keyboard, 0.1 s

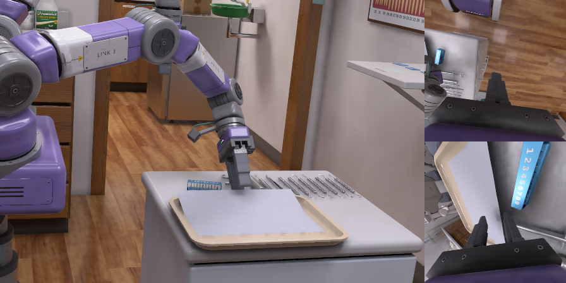R 108 488 1432, 23 76 -60, -21 64 73, 37. L -96 290 1701, 0 100 0, -28 0 96, 0. Camera 1308, 2 26 96, 100 -9 0

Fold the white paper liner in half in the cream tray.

R> x37
